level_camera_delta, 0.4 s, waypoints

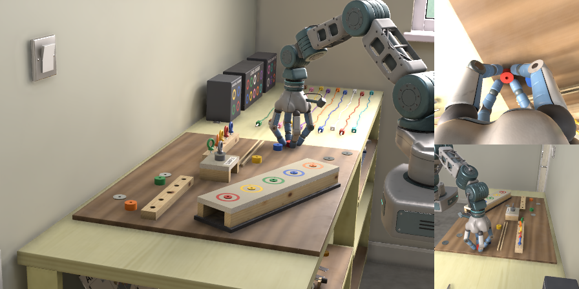R 242 583 2067, 0 100 0, -99 0 -14, 28, tips 0 -24 158, 25 0 158, 0 23 158, -25 0 158. Base. Camera 614, 1 28 96, 100 -3 0

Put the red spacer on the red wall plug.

R500501500500500500481t500508497i490500497m500488496r510500497 B500500500
